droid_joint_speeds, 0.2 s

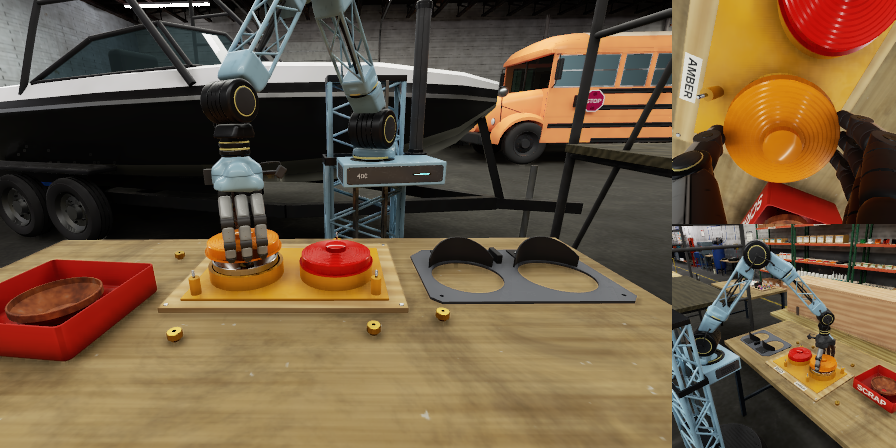R joints 40 32 2 108 0 39 -51, 563 -390 89, 3 0 -100, 98 22 3, 146, tips 0 -88 175, 30 75 179, 0 81 178, -30 76 178. Torso joints 528. Base. Camera 1264 -262 341, -95 10 -31, 11 99 -1

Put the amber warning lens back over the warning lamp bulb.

[0.02, -0.01, 0.00, 0.06, 0.00, -0.06, -0.03, 0.14, 0.000, 0.000, 0.000, 0.000, 0.000, 0.000, 0.000, 0.000, 0.000, 0.000, 0.000, 0.000, 0.001, 0.000, 0.000, 0.00]
